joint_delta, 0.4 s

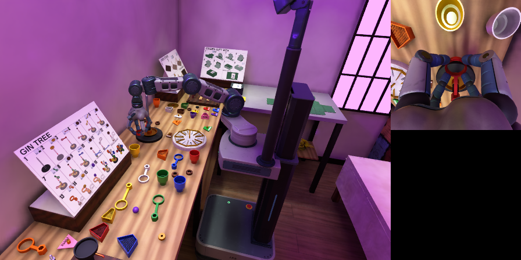R joints 57 -80 59 42 2 79 66, 641 66 102, 0 -1 -100, 71 -71 0, 44, tips 0 -31 156, 31 0 156, 0 32 156, -31 0 157. Torso joints 589. Base. Camera 90 1104 802, 18 -84 -51, -97 -24 4

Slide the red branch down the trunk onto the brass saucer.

R504496507506500486501472t500505498i492500496m500490496r510500496 B500500500
